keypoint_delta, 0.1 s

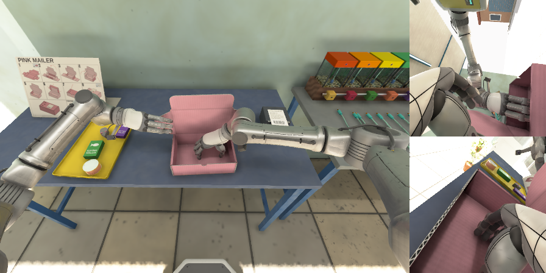R 24 612 437, -2 100 4, -100 -2 4, 76, tips 11 4 133, 26 96 136, 7 96 135, -11 97 132. L -152 465 464, 78 51 35, -60 48 64, 58, tips 12 -12 134, 25 -86 136, 6 -86 135, -11 -86 131. Base. Head 0 48. Camera 630, 0 74 67, 100 0 0

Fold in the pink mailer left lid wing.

R501511500498499500507500500t500502500i499500500m500500500r500500500 L523500484508494491492506508t501495500i500499500m500500500r500500500 B500500500 E501500
